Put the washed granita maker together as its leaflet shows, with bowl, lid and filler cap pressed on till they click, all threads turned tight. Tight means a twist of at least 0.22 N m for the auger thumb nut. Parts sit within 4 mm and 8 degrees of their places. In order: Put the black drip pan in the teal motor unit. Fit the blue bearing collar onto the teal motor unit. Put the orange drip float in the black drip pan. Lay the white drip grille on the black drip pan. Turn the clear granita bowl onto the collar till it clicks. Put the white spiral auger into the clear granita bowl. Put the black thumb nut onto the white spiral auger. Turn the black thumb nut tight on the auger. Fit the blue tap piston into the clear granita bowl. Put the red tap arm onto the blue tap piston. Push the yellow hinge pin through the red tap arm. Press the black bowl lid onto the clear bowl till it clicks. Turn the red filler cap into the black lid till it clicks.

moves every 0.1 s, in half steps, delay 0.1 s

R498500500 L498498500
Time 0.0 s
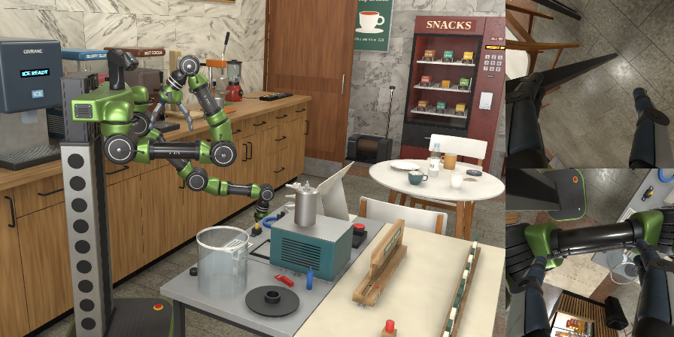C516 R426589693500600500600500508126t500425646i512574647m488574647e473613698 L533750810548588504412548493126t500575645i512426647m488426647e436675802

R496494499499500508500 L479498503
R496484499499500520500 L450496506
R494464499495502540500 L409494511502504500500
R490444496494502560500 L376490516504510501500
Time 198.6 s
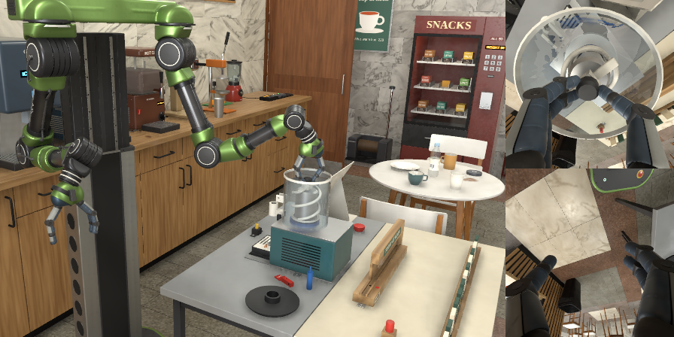C516 R374644570513598488573499568100t500441645i512558647m488558646e318604646 L553629668497600500599503515023t500519644i512478646m488479646e463611684

hold
hold
hold
hold
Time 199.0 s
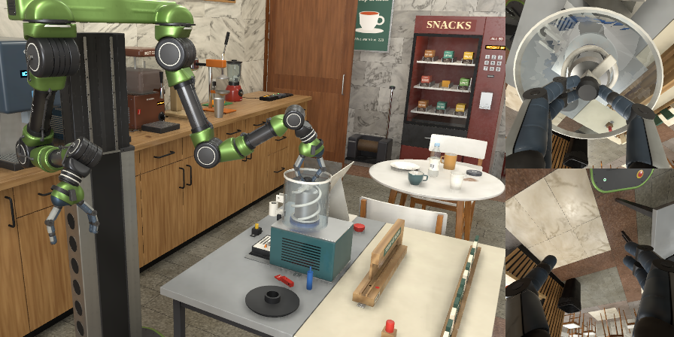C516 R375643570513598488573499568100t500441645i512558647m488558646e318604646 L553629668497600499600503505023t500519644i512478646m488479646e463611685

hold
L498498500
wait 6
Lt500491497i500511497m500508498
L500498500500496498500t500497499i500503499m500502499
L500498502500472498500t500501500i500499500m500499500
L498498502500442498500t500502500i500498500m500498500
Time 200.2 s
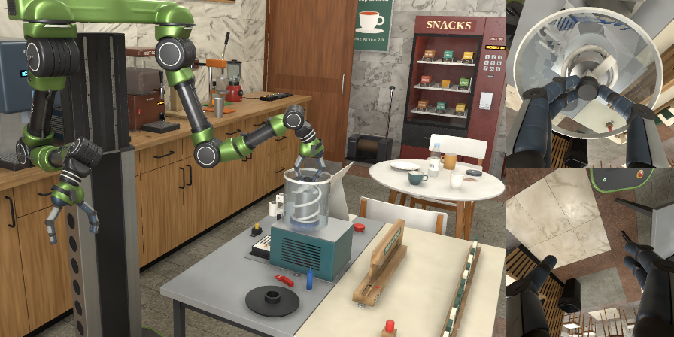C516 R375643570513598488573499568100t500441645i512558647m488558646e318604646 L553629668497600499600503506025t500520644i512477647m488478646e463611685

L498498502500410500500t500504500i500497500m500497500
L496498501500388500500
L495498503500380500500m500499500
L495498503502384500500
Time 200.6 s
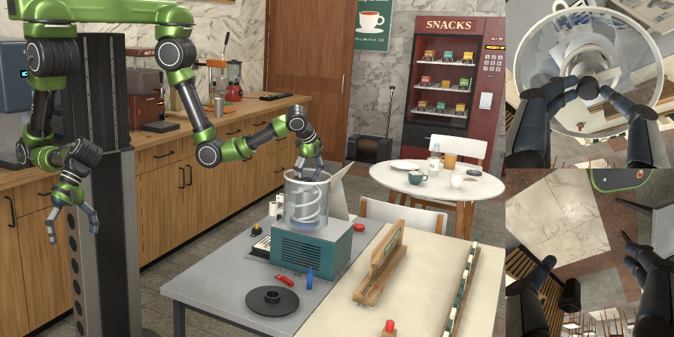C516 R375644570512598488573499568100t500441645i512558647m488558646e318604646 L553629668498600497584503554032t500523644i512474647m488475646e465610683

L497498504502404500500t500502501m500499500
L498496502502430500500t500499501i500505500m500503500
L498496502500458500500t500495501i500508500m500507500
Lt500497499i500504499m500503499
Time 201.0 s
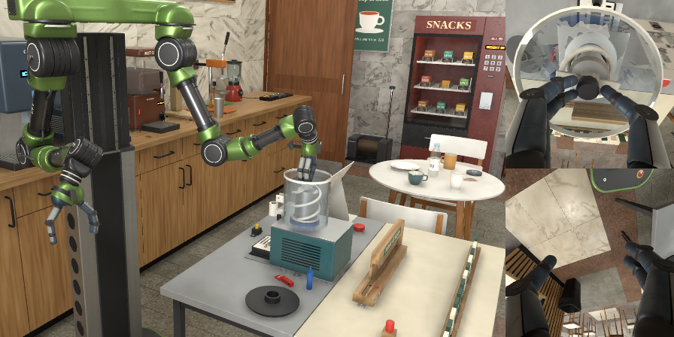C516 R375644570512598488573499568100t500441645i512558647m488558646e318604646 L553629668499600497549503587033t500525645i512474647m488475646e470607679

Lt500490497i500508497m500507498
Lt500485494i500512495m500511496
L498498502t500484494i500513496m500512497
L498498502500502500500t500484494i500514496m500513496
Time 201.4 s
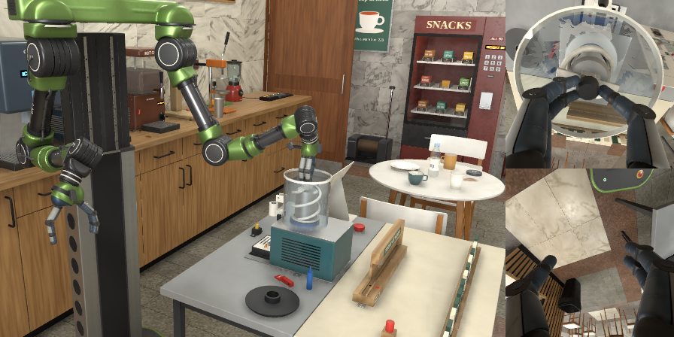C516 R375644570512598488573499568100t500441645i512558647m488558646e318604646 L553629668499600497541503591024t500520644i512478646m488479646e471607679

L498498502500510500500
L498498502500518500500
L498496502500524500500
L498498500500526498500
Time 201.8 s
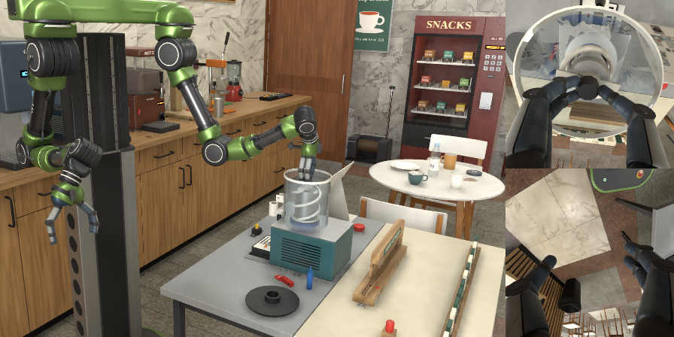C516 R375644570512598488573499568100t500441645i512558647m488558646e318604646 L553629668499600497546503588024t500520644i512478646m488480646e471607679

L498498500500526498500
L498498500500528498500
L498496502502528500500
L498498502502528500500
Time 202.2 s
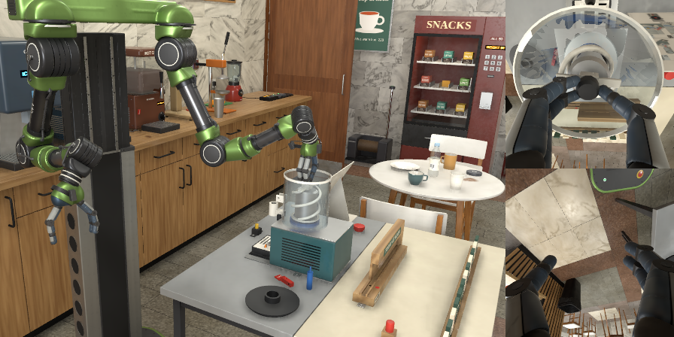C516 R375643570512598488573499568100t500441645i512558647m488558646e318604646 L553629668499600497560503580024t500520644i512478646m488480646e469608680

L498498502500526500500
L498498502500526500500
L498496502500528500500
L498498500500528500500
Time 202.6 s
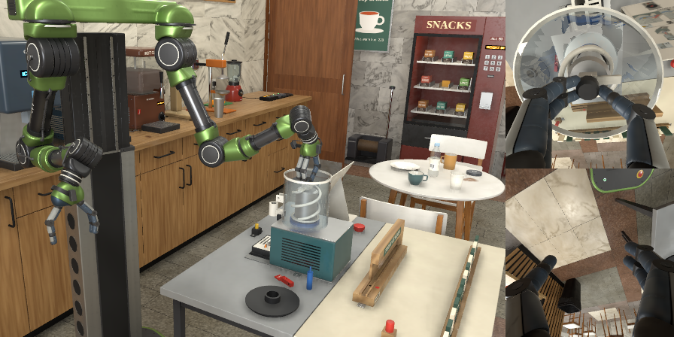C516 R375644570512598488573499568100t500441645i512558647m488558646e318604646 L553629668498600498570503572024t500520644i512478646m488480646e467609681

L498498500500528498500
L498496500500528498500
L498496502500528498500
L500498502500528500500
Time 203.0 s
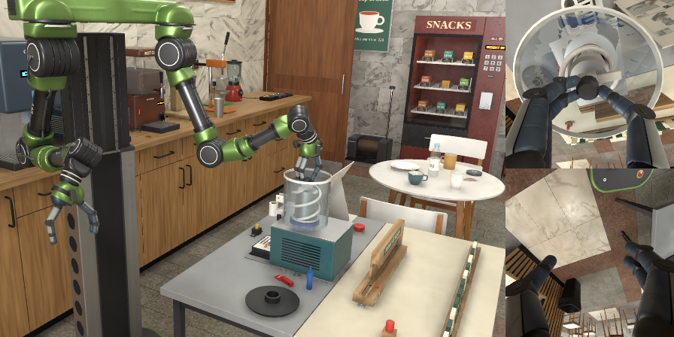C516 R375643570512598488573499568100t500441645i512558647m488558646e318604646 L553629668498600498582503558024t500520644i512478646m488480646e466610682

L500498502500526500500t500488496i500512496m500510497
L500498502500526500500t500487495i500514495m500512496
L498498500500526500500t500486495i500515495
L498498500500528500500
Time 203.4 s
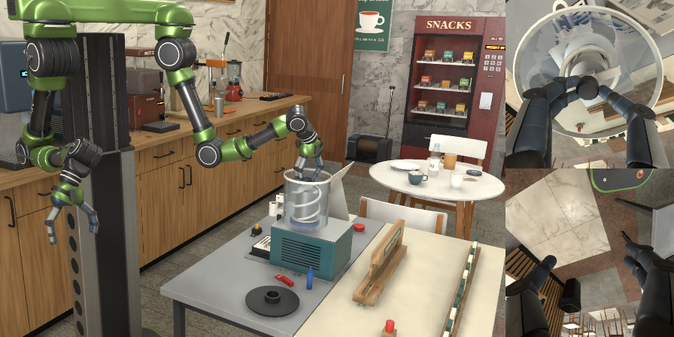C516 R375644570513598488573499568100t500441645i512558647m488558646e318604646 L553629668497600499589503545024t500520644i512478646m488480646e465610682

L500496500500528498500
L500496500500528498500
L500496500500528498500
L500498502500526500500
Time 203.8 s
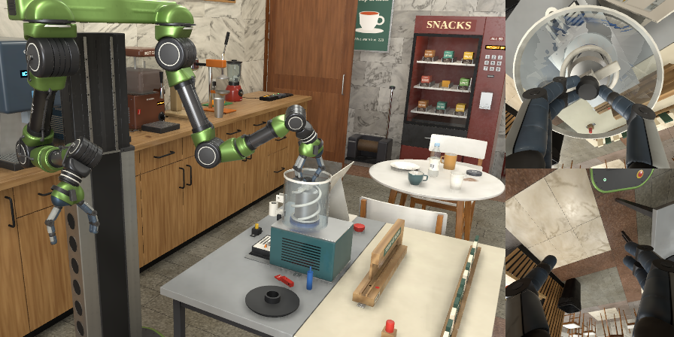C516 R375644570512598488573499568100t500441645i512558647m488558646e318604646 L553629668497600499595503530024t500520644i512478646m488480646e464611683

L500498502500526500500
L500498500498526500500
L500496500498528500500
L500496500500526500500
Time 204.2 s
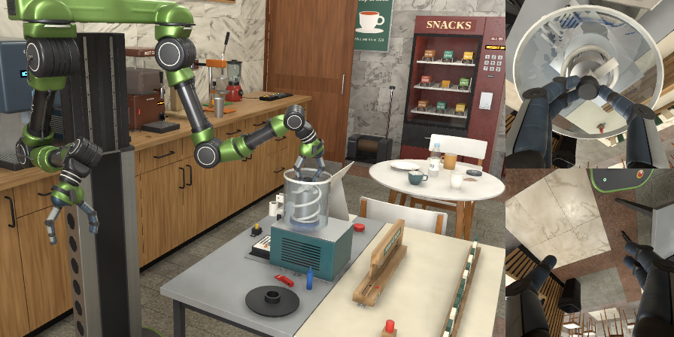C516 R375644570513598488573499568100t500441645i512558647m488558646e318604646 L553629668497600500599503515024t500520644i512478646m488480646e463611684

L500496500500520498500
hold
hold
hold
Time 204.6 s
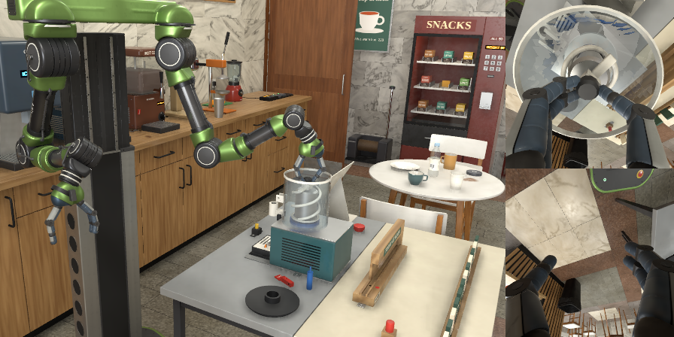C516 R375644570513598488573499568100t500441645i512558647m488558646e318604646 L553629668497600500600503504024t500520644i512478646m488480646e462611685

hold
L499496504t500493498i500507498m500506498
L499496504500494502500t500501500i500501500m500501500
L499498506500470502500t500501500i500499500m500499500
L499498506500440500500t500503500i500497500m500498500
L497498506500410500500i500497500m500497500
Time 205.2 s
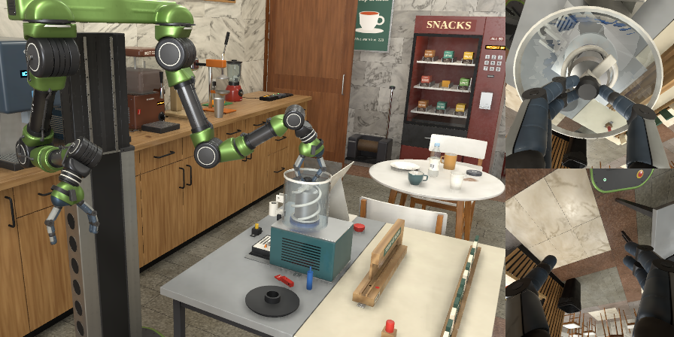C516 R375644570512598488573499568100t500441645i512558647m488558646e318604646 L553629668496600500600504508027t500522644i512477647m488478646e463611685

L497498504500388500500t500502500
L497498504500380500500
L498498502502382498500m500501499
L496498501502404498500t500501500
